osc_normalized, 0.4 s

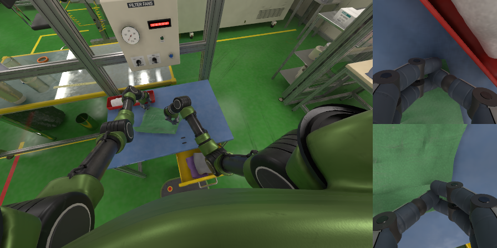R 527 -24 877, 0 0 -100, -37 -93 0, 0, tips 0 -4 144, 12 4 147, -12 4 146. L 740 143 815, 1 0 -100, 64 -77 0, 0, tips 0 1 142, 12 -1 144, -12 0 144. Base. Camera 96 -15 1646, 45 -11 -88, -23 -97 0

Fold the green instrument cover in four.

[0.158, 0.094, -0.043, 0.000, 0.002, -0.015, 1.00, 0.000, 0.000, 0.000, 0.000, 0.000, 0.000, 0.000, 0.000, 0.000, -0.078, 0.092, 0.187, -0.005, 0.014, -0.046, 1.00, 0.000, 0.000, 0.000, 0.000, 0.000, 0.000, 0.000, 0.000, 0.000, 0.000, 0.000, 0.000]
